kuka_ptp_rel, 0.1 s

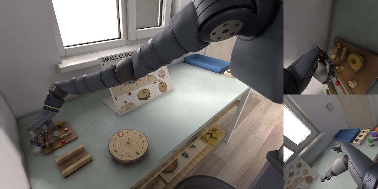R joints -25 32 16 133 66 -38 53, 435 -222 261, 36 88 -30, 92 -39 -3, 96, tips 15 -12 123, 21 106 124, 4 106 125, -13 107 122, -28 104 102. L joints 42 32 95 40 -97 -66 32, 184 751 13, -58 -27 -77, 31 -94 9, 2, tips 17 -33 107, 19 -57 107, 6 -44 68, -10 -40 60, -21 -40 55. Torso joints 741. Base. Camera -274 444 497, 84 -13 -52, -15 -99 0

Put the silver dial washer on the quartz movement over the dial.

L: PTP_REL {A1 0.59, A2 -0.50, A3 -0.23, A4 1.77, A5 0.18, A6 -0.14, A7 -1.37}
L: GRIP(0.1)
